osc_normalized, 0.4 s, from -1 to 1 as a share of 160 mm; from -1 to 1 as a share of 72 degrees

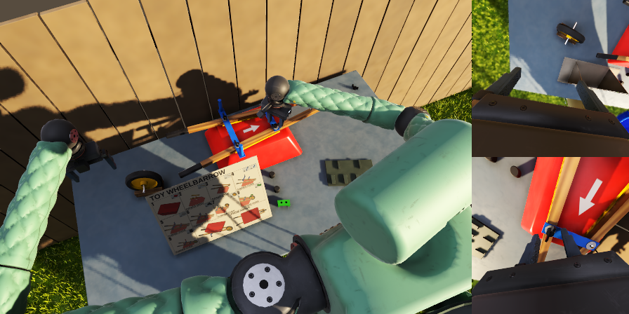R 722 -72 180, 0 0 -100, 81 59 0, 42. L 628 601 403, 0 0 -100, 0 -100 0, 110. Base. Camera -5 283 1303, 49 -11 -87, -35 -93 -8

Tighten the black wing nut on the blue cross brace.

[0.001, -0.002, 0.012, 0.002, -0.002, 0.671, 0.24, 0.000, 0.000, 0.000, 0.000, 0.000, 0.000, -1.00, 0.000, 0.000, 0.000]
